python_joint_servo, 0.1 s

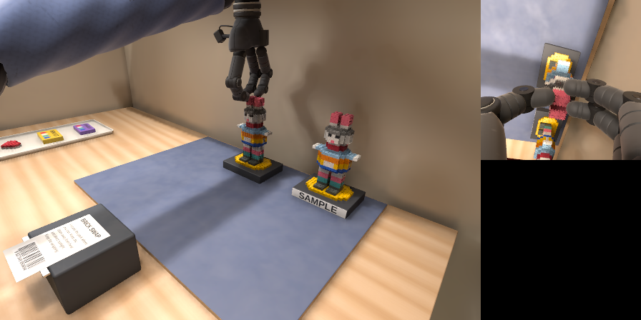R joints 34 0 -5 76 3 -107 -9, 934 -196 200, 5 -2 -100, 98 19 5, 12, tips 0 -19 159, 15 12 158, -15 18 160. Torso joints 926. Base. Camera 417 -638 356, 67 60 -43, 68 -74 2
arm.servo_j([0.596, -0.005, -0.089, 1.323, 0.053, -1.862, -0.161])
arm.gripper.move(0.012)
arm.move_thumb(0.000, -0.019, 0.159)
arm.move_index(0.015, 0.012, 0.158)
arm.move_middle(-0.015, 0.018, 0.160)
torso.move(0.926)
base.move(0.000, 0.000, 0.000)

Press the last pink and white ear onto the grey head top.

arm.servo_j([0.597, -0.006, -0.087, 1.323, 0.053, -1.866, -0.162])
arm.gripper.move(0.000)
arm.move_thumb(0.000, -0.013, 0.156)
arm.move_middle(-0.015, 0.011, 0.157)
